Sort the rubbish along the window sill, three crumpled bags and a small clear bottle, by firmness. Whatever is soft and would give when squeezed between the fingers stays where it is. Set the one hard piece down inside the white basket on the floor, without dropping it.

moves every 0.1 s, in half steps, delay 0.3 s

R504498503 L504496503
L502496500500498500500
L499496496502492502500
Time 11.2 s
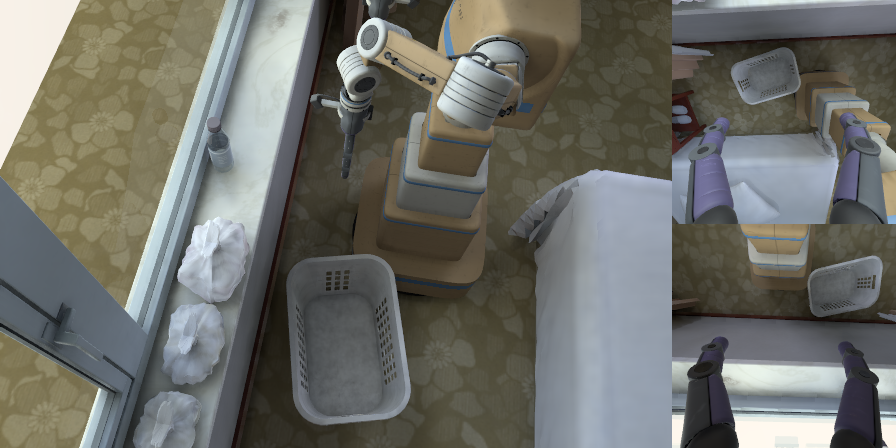C565 R538776505500600500484500401126t500426646i500574647e552698557 L521768423500600500516500599126t500575646i500426647e564681391

L496494489503484505500
L494492479507472507500e518508481
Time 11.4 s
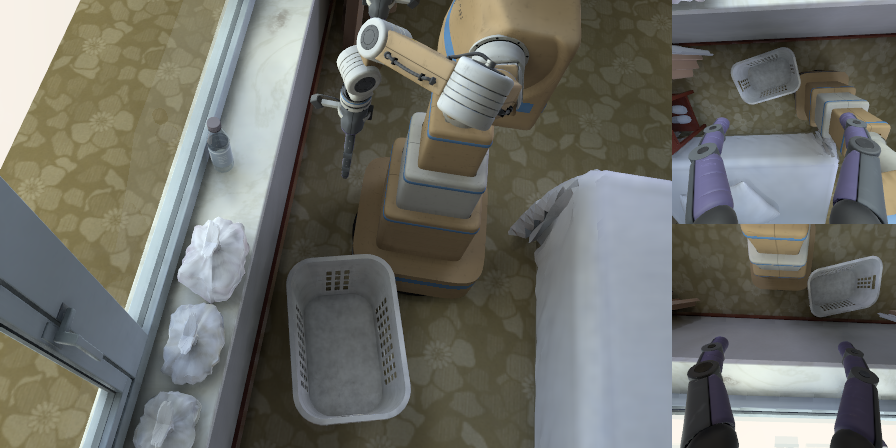C565 R538776506500600500484500401126t500426646i500574647e552698556 L521768423500600500515500599126t500575646i500426647e564681391

L489490470510460510500e527512472
L486492463512450510500e533518465
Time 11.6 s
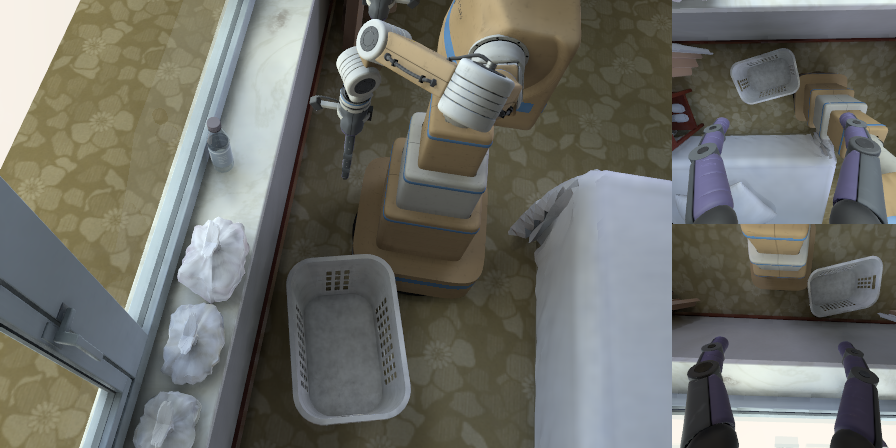C565 R538776506501600500484500401126t500426646i500574647e552698556 L520768422499600501510499600126t500575646i500426647e565682389

L484494456516440511500e536528460
L484498452521432510500e539536454
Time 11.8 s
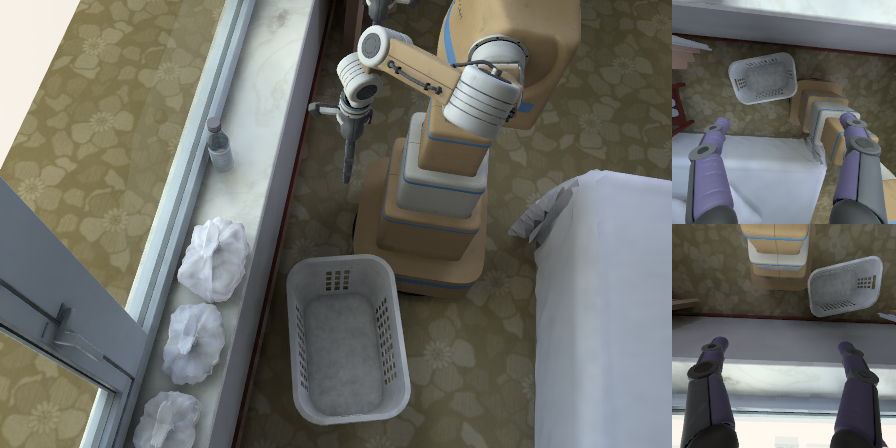C565 R538776506501600500484500401126t500426646i500574647e552698556 L519767419495600505495495600126t500575646i500426647e568683386

L485504450527426509500e542546451
L485514450531420506500e540558450
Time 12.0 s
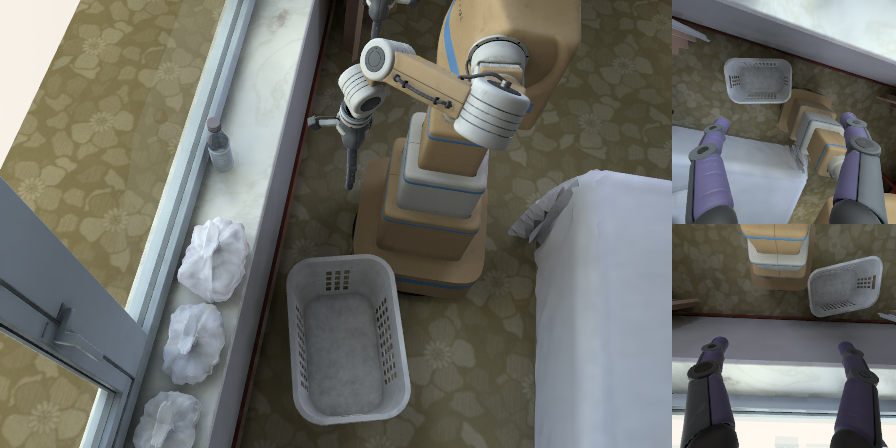C565 R538776506501600500484500401126t500426646i500574647e552698557 L516767414489599509474488596126t500575646i500426647e573686382

L483524458536418503500e533570451
L481534468541416497500e525580454
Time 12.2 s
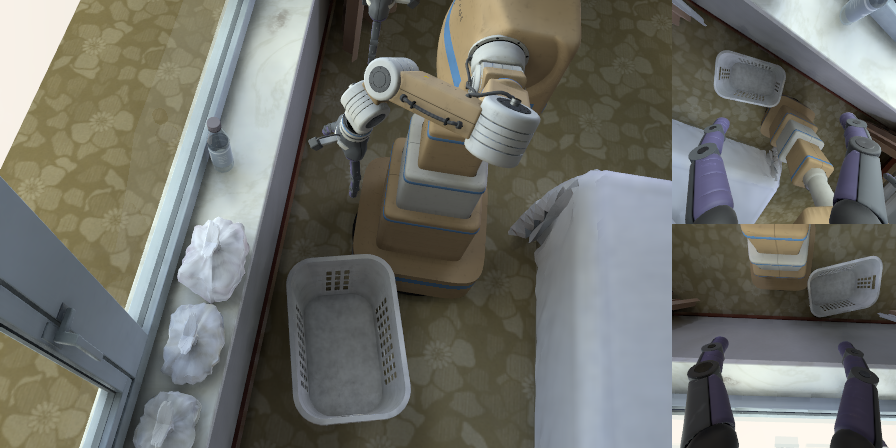C565 R538776506501600500484500401126t500426646i500574647e552698557 L514767408483597516450478583126t500575646i500426647e577691376

L481544484544416492500
L475556502548418484500e500598465
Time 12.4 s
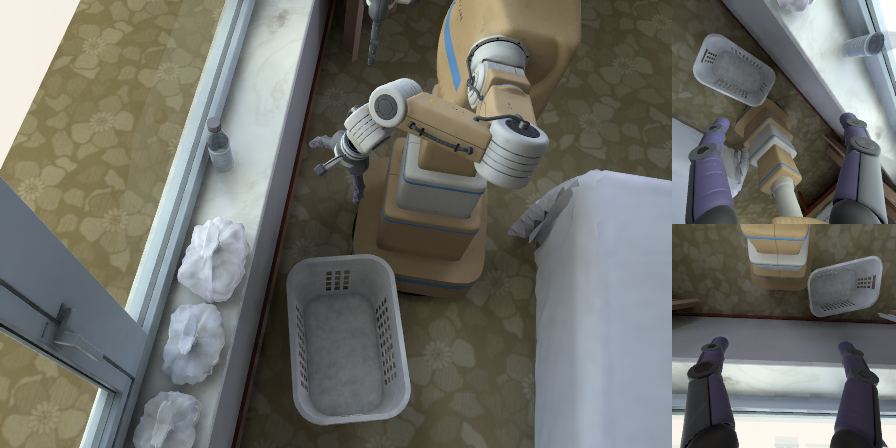C565 R538776505501600500484500401126t500426646i500574647e552698557 L512770404476594523427467560126t500575646i500426647e582699371

L469560523548426480500e484598477
L464564544547430476500e468598486
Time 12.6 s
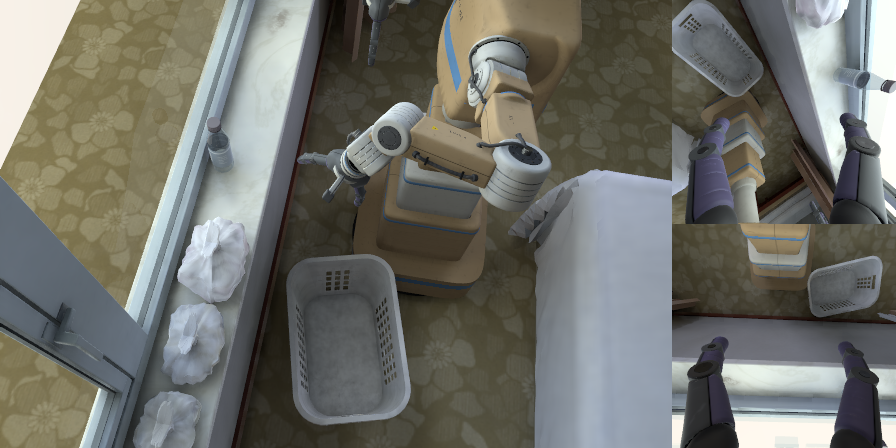C565 R538776505500600500484500401126t500426646i500574647e552698557 L509775401470590531412462528126t500575646i500426647e584708366

L460560564544438471500e449588499
L457554582541444467500e435580509
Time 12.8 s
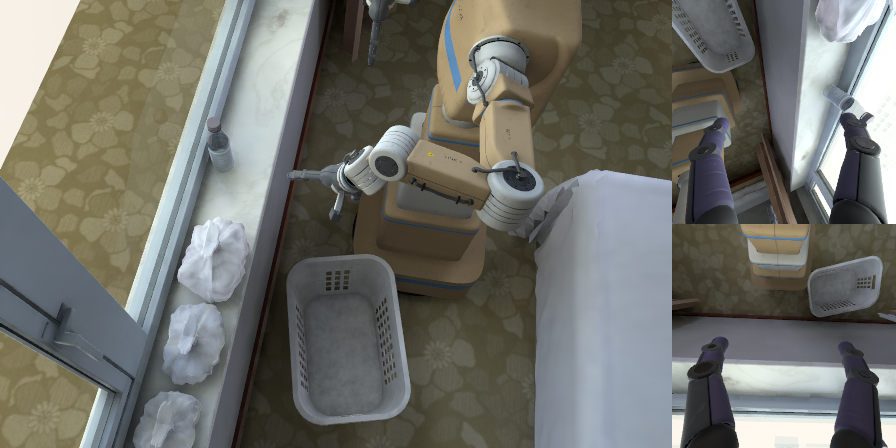C565 R538776505500600500484500401126t500426646i500574647e552698557 L506782403467586539406466496126t500575646i500426647e582719364

L457546592535450466500e423566521
L453536601526456466500e417544532
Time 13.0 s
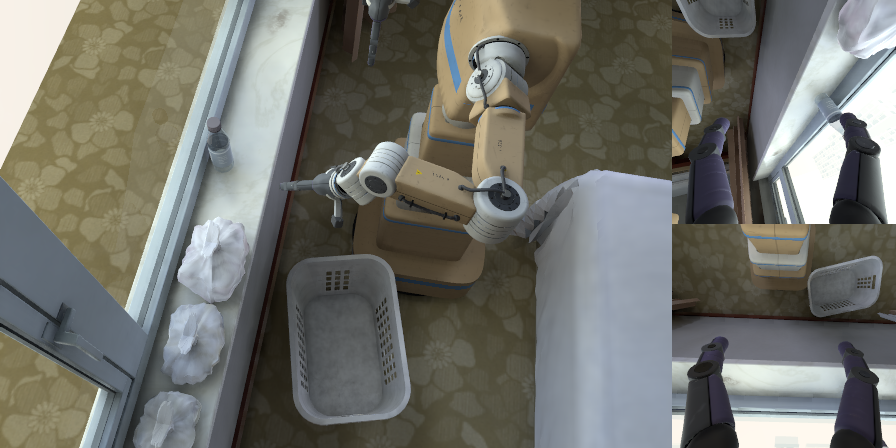C565 R538776505500600500484500401126t500426646i500574647e552698557 L501789410466583545407479469126t500575646i500426647e577728363

L455526600518460469500e414522539
L457516594509462471500e410502547
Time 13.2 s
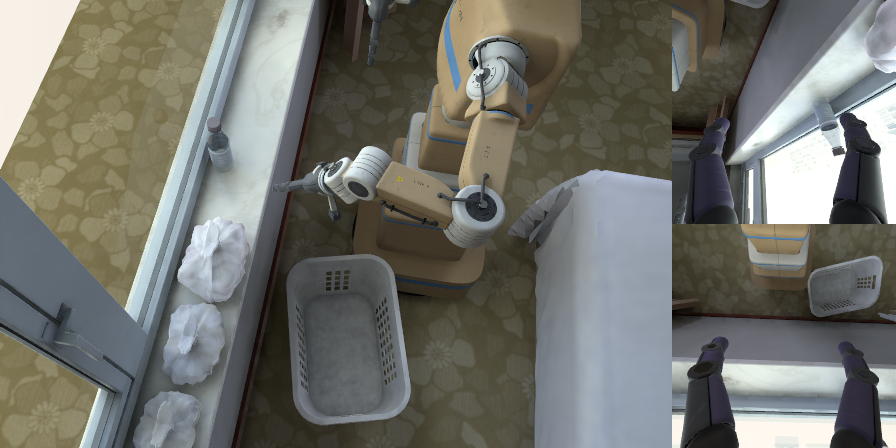C565 R537776506500600500484500401126t500426646i500574647e552697557 L496794420469580550413497450126t500575646i500426647e569736366

L460508584502464476500e413486551
L459498570495464481500e417474556
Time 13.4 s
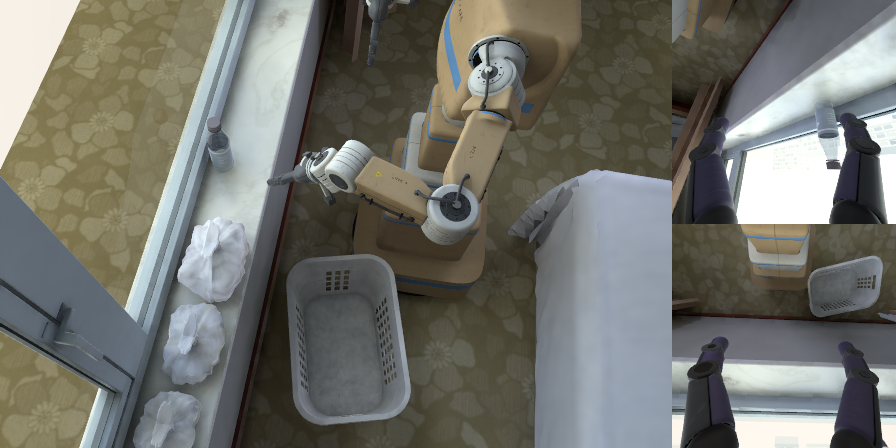C565 R537776506501600500484500401126t500426646i500574647e552698557 L490798430471580552422511438126t500575646i500426647e559738370

L458492551490464486500e429464556
Re501500496 L457486535487464494500e441452556
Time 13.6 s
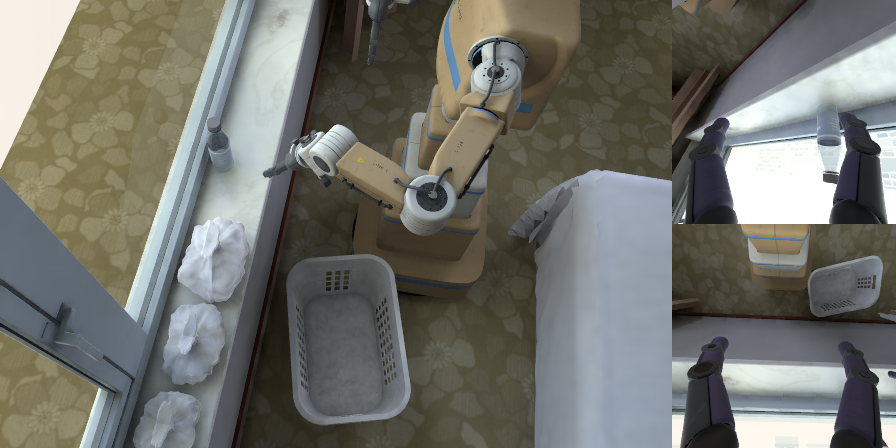C565 R537776506500600500484500401126t500426646i500574647e552698557 L486799440472583549432519429126t500575646i500426647e550737375

L456478518484466499500e452446554
L457472504483466503500e462444550
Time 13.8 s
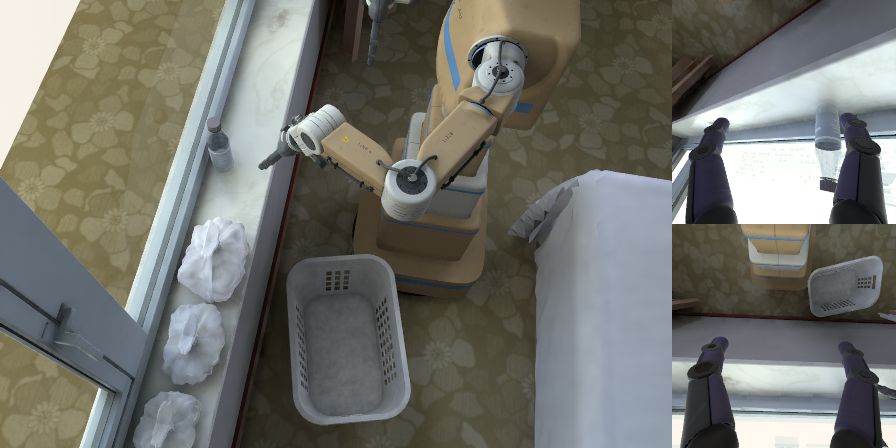C565 R537776506501600500484500401126t500426646i500574647e552698557 L481799445471586543443521420126t500575646i500426647e543733381

L458468496484468507500e471442548
L461466491486472510500e481450539
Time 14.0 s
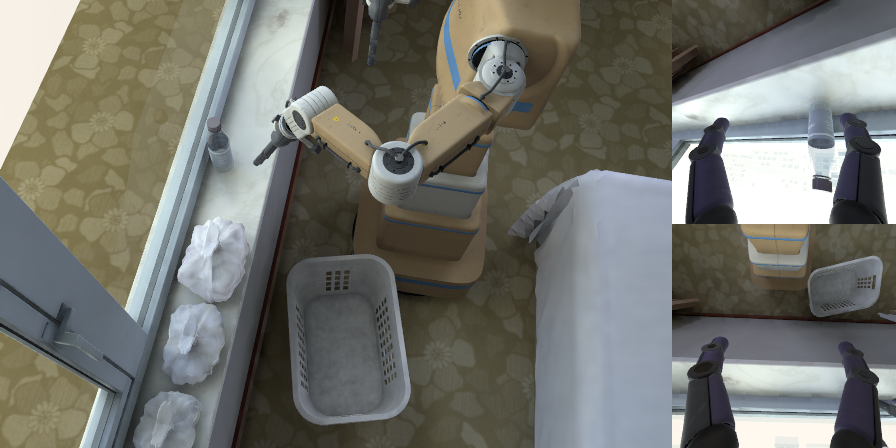C565 R538776506501600500484500401126t500426646i500574647e552697557 L475797447467588534454516413126t500575646i500426647e537727387

L464462487488474512500e485456536
L472466487490478510500e491464529
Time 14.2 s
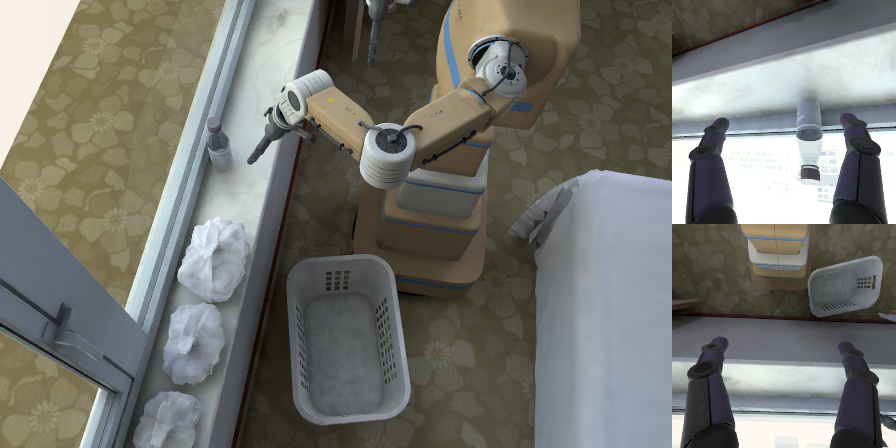C565 R538776506501600500484500401126t500426646i500574647e552697556 L469793446460589522467509406126t500575646i500426647e534721391

L480472488492484509500e494472523
L487480492495490507500e495484515
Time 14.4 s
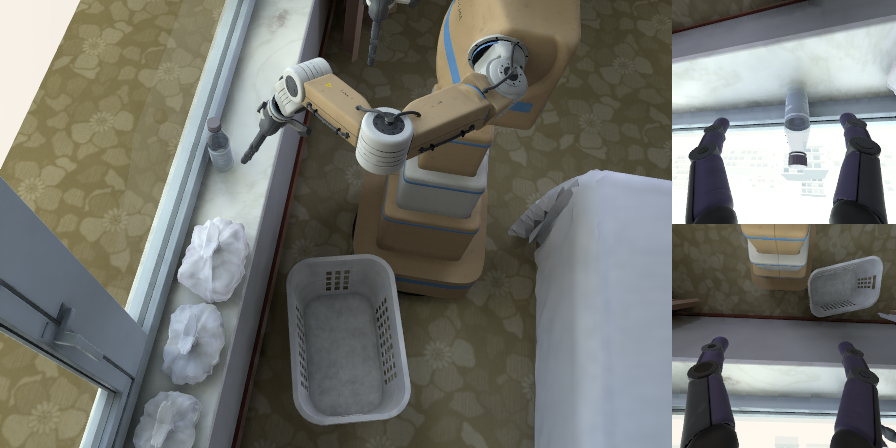C565 R538776506501600500484500401126t500426646i500574647e552697556 L465790444455588515476504403126t500575646i500426647e533716395

L494488497
L500494500498498502500
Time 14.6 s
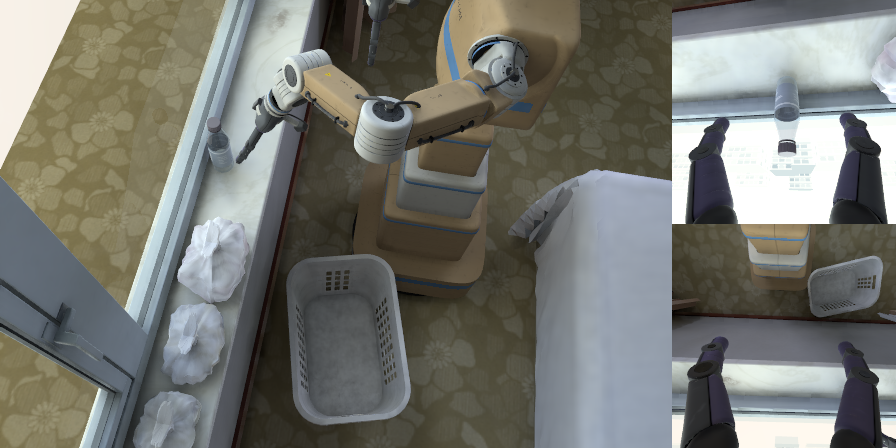C565 R538776506501600500484500401126t500426646i500574647e552697556 L463787442452587511481501402126t500575646i500426647e533713397

hold
hold
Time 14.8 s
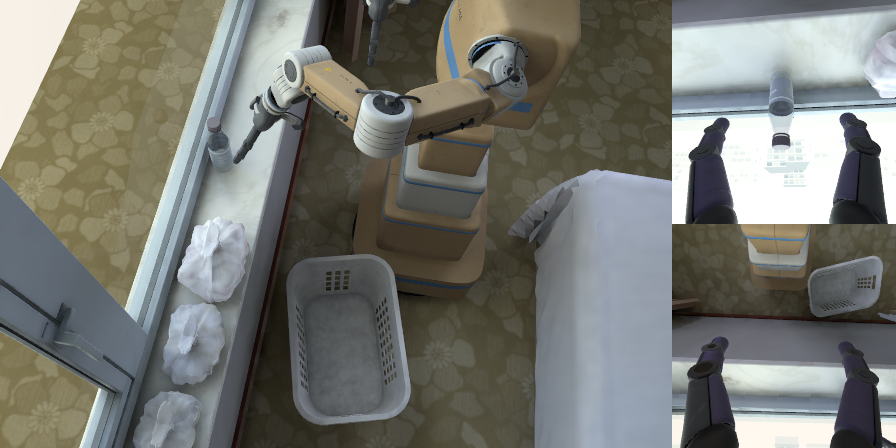C565 R538776506501600500484500401126t500426646i500574647e552697556 L462787442451587509482500402126t500575646i500426647e533712398

hold
hold
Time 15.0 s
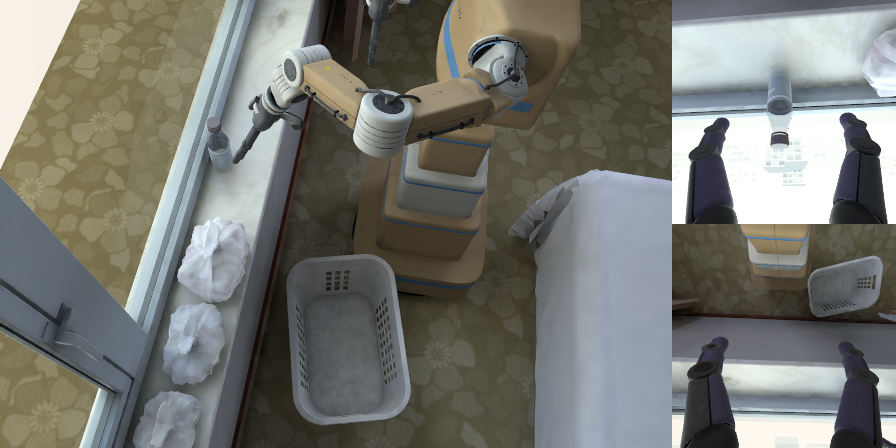C565 R538776505501600500484500401126t500426646i500574647e552697556 L462787442451587509482500402126t500575646i500426647e532712398

L506496503
L508494503
L508492503
L506494503
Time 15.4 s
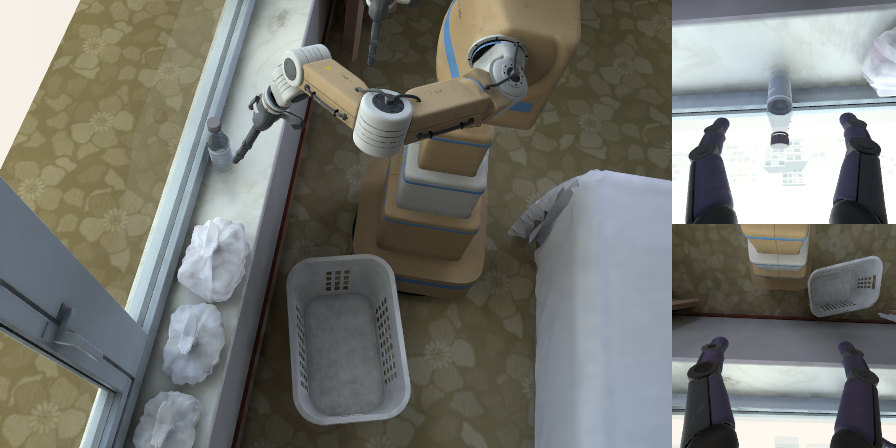C565 R538776506501600500484500401126t500426646i500574647e552697556 L462787442451587509482500402126t500575646i500426647e532712398

hold
hold
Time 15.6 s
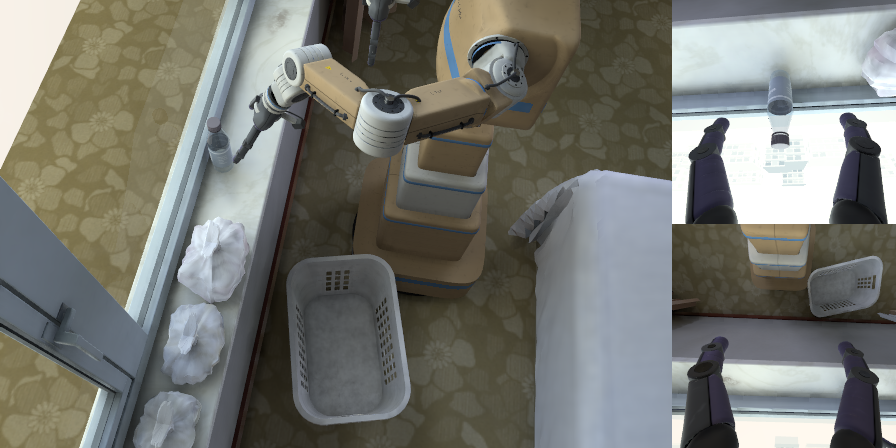C565 R538776506501600500484500401126t500426646i500574647e552697556 L462786442451587509482500402126t500575646i500426647e533712398

L493502505t500488500i500512500
L482508509
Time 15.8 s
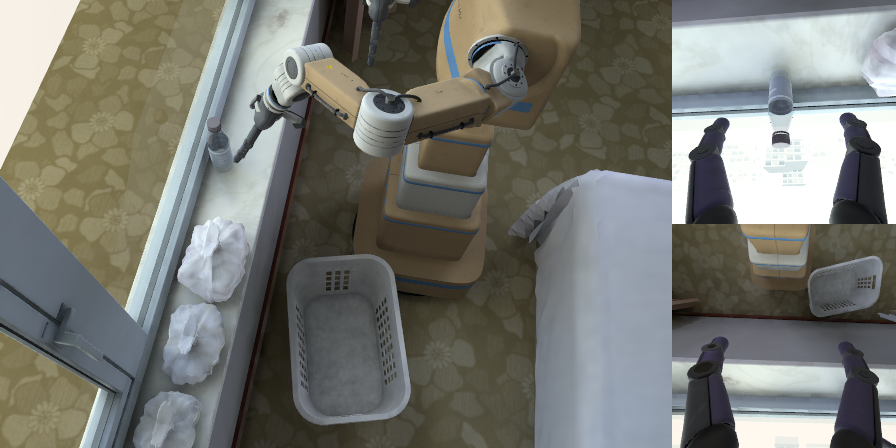C565 R538776506501600500484500401126t500426646i500574647e552697556 L463786442451587509482500402126t500575646i500426647e533712398

L471512513t500489500i500511500
L463514514t500493499i500510499
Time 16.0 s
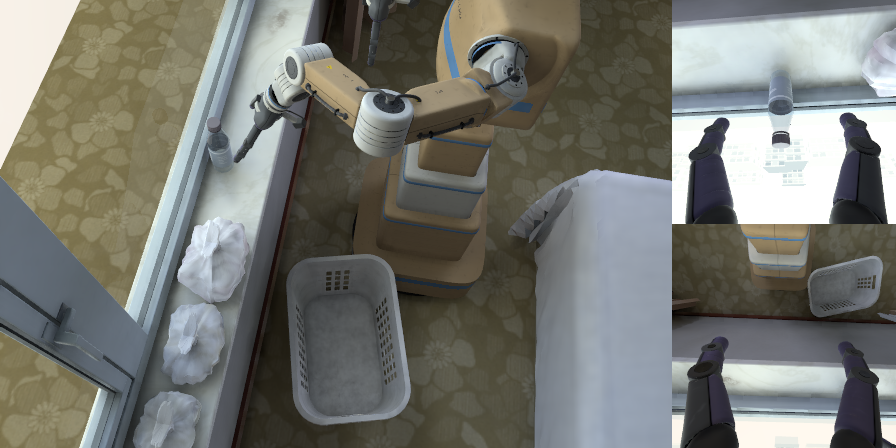C565 R538776506501600500484500401126t500426646i500574647e552697556 L462786442451587509482500402126t500572646i500429647e532712398

L459516513t500494500i500511500
L463516514t500495500i500511500
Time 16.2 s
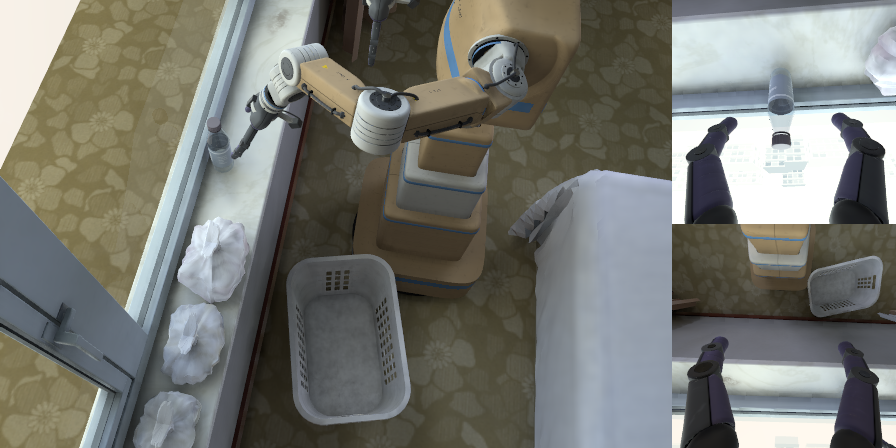C565 R538776506500600500484500401126t500426646i500574647e552697556 L458788444451587509482500402108t500563646i500438647e530713401

L467514512t500494500i500512500
L472510511t500493500i500512500
